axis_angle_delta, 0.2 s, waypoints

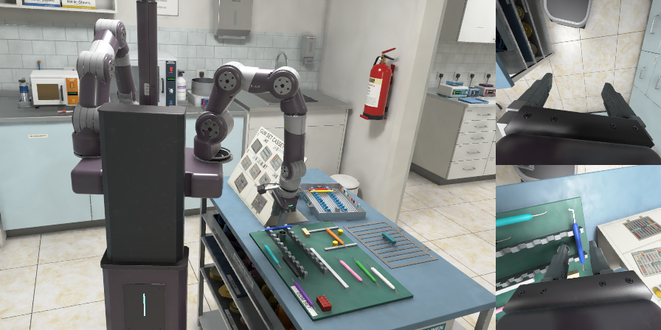R 53 -424 82, 29 9 -95, 91 29 30, 40. L 386 148 199, 0 0 -100, 0 100 0, 94. Base. Camera -1230 -185 776, 93 -9 -36, -7 -100 7

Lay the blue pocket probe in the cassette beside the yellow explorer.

right position: 0.3 0.0 -1.0; gripper: 1.8
left position: 0.0 0.0 0.0
base: 0.0 0.0 0.0
